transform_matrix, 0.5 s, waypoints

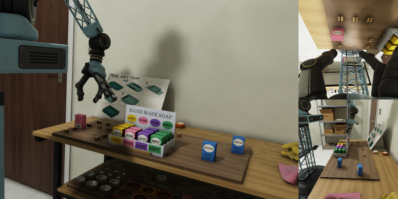R 537 170 952, -30 -9 -95, 13 -99 5, 63, tips 0 -44 176, 30 125 157, 0 42 178, -30 124 157. Base. Camera -335 -731 1155, 83 53 -15, 55 -83 8
matrix: 0.945 0.127 -0.302 0.537 0.106 -0.991 -0.087 0.170 -0.310 0.050 -0.949 0.952; gripper: 0.063; thumb: 0.000 -0.044 0.176; index: 0.030 0.125 0.157; middle: 0.000 0.042 0.178; ring: -0.030 0.124 0.157
base: 0.000 0.000 0.000

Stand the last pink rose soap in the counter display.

matrix: 0.917 0.122 -0.380 0.533 0.098 -0.992 -0.083 0.213 -0.387 0.039 -0.921 0.892; thumb: 0.000 -0.045 0.176; ring: -0.030 0.125 0.156
